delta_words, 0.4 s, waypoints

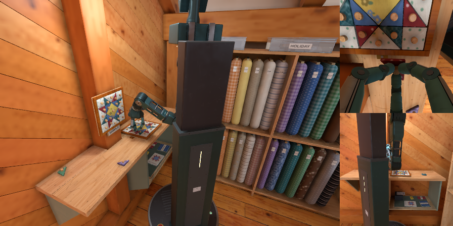R -219 556 938, -5 100 -2, 61 1 -79, 8, tips 0 -12 151, 11 6 151, -10 6 151. Base. Camera 635, 0 42 91, 100 -1 0

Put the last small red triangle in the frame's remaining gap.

R left 27 down 5 away 148 tipaway 1 ccw 1 tipright 2 close 8t500512494i484491490m516491490 B500500500
